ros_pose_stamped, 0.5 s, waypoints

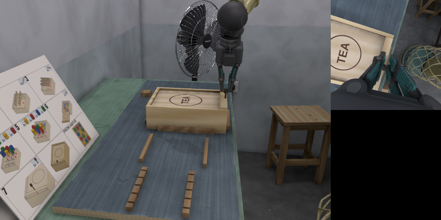R 640 176 150, 6 -26 -97, -98 -21 0, 13. Base. Camera 468 1185 469, 33 -86 -38, -93 -36 -1
pose: {position: {x: 0.6404, y: 0.1758, z: 0.1499}, orientation: {x: 0.770, y: -0.624, z: 0.103, w: 0.082}}
gripper: {position: 0.0131}
base: {forward: 0.0000, left: 0.0000, turn_left: 0.000}

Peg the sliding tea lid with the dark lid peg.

pose: {position: {x: 0.6405, y: 0.1751, z: 0.1322}, orientation: {x: 0.770, y: -0.624, z: 0.103, w: 0.082}}
gripper: {position: 0.0000}
base: {forward: -0.0001, left: 0.0000, turn_left: 0.000}
